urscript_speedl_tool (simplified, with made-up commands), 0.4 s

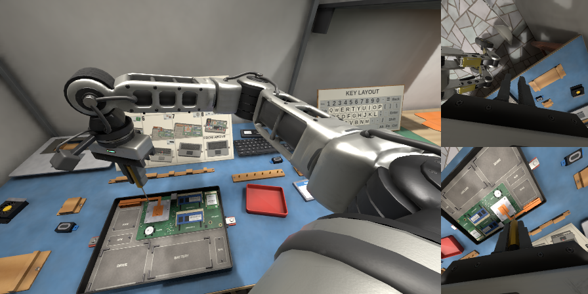R -197 300 250, 0 100 0, -97 0 23, 16. L -381 228 -74, 0 100 0, -75 0 66, 16. Base. Head -39 39. Camera 424, 0 63 78, 100 0 0

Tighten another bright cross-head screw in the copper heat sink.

right: speedl(in_tool([0.000, 0.000, -0.002, -0.01, 0.01, -2.23]), a=5)
right: rq_move(255)
left: speedl(in_tool([0.000, 0.000, 0.000, 0.00, 0.00, 0.00]), a=5)
left: rq_move(217)
set_base([0.000, 0.000, 0.000])
set_head([0.00, 0.00])
